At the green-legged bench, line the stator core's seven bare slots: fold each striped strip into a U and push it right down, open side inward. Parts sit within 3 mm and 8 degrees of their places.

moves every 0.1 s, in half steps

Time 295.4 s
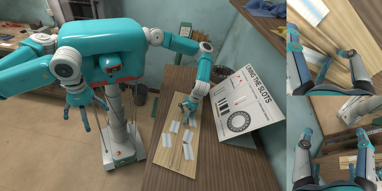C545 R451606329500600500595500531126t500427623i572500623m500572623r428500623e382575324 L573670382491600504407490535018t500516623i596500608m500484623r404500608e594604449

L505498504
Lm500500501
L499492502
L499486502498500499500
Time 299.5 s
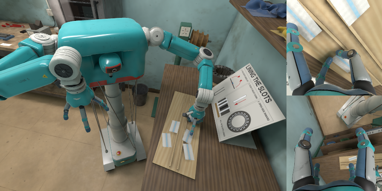C545 R451607329501600500595500531126t500427623i572500623m500572623r428500623e382575324 L579672367501600499406502533016t500514622i596500608m500485623r404500608e593607440

L525504567
L528504573t500504502m500498501
L530504577t500504502
L530504577e504464563
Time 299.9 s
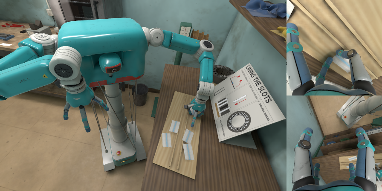C545 R451606329501600500595500531126t500427623i572500623m500572623r428500623e382575324 L584672380501600499407501536017t500515623i596500608m500485623r404500608e595600452

L530506577503498500500t500504502
L529506578t500504502
L529506578
L527506574
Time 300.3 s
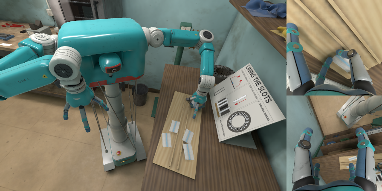C545 R451607329501600500595500531126t500427623i572500623m500572623r428500623e382575324 L590672395501600499406501535017t500515623i596500608m500484623r404500608e595590464

L525506567
L521506556
L515506544t500504502
L510506532
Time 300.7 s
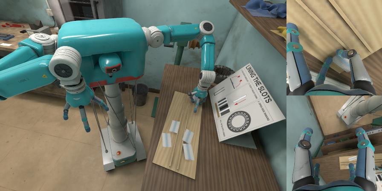C545 R451607329501600500595500531126t500427623i572500623m500572623r428500623e382575324 L595672406501600499406502535018t500515623i596500608m500484623r404500608e594580469

L505506522
L504506517
L503504513
L501498511
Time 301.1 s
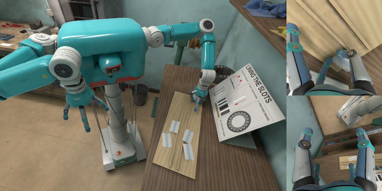C545 R451607329501600500595500531126t500427623i572500623m500572623r428500623e382575324 L596672408501600499406501535018t500515623i596500608m500484623r404500608e594578469

L501488508
L499476504500500500500t500504501m500501500
L500468503t500499499
L506476518503500500500t500497498
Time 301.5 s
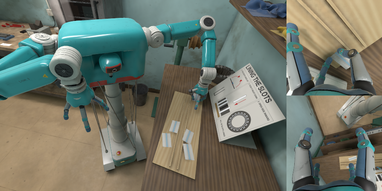C545 R451606329500600500595500531126t500427623i572500623m500572623r428500623e382575324 L596669409501600500406501535022t500519625i596500608m500484624r404500608e593573469

L513488534506500499500
L517492545507500498500t500498499
L516492547507500498500
L512492541507500501500
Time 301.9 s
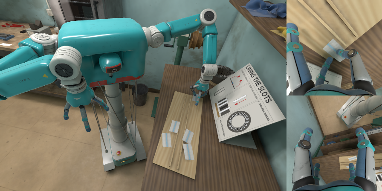C545 R451606329500600500595500531126t500427623i572500623m500572623r428500623e382575324 L599666417502600504406501535018t500516623i596500608m500485624r404500608e591564469

L512494533506500499500
L509496520
hold
hold
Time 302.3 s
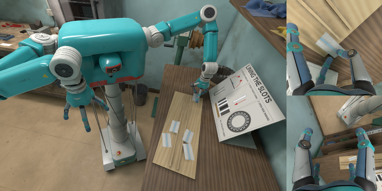C545 R451606329500600500595500531126t500427623i572500623m500572623r428500623e382575324 L601666422503600506406500535018t500516623i596500608m500485624r404500608e590561469

hold
hold
Lt500514500i489500508m500493499r498500498
Li486500510
Lt500514500i485500510m500493499
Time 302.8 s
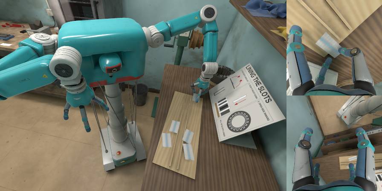C545 R451606329500600500595500531126t500427623i572500623m500572623r428500623e382575324 L601666422503600507406500535027t500523623i591500612m500482623r403500607e590561469

Li485500508m500491500
Li484500507m500490501
Li484500506m500490501
Li484500505
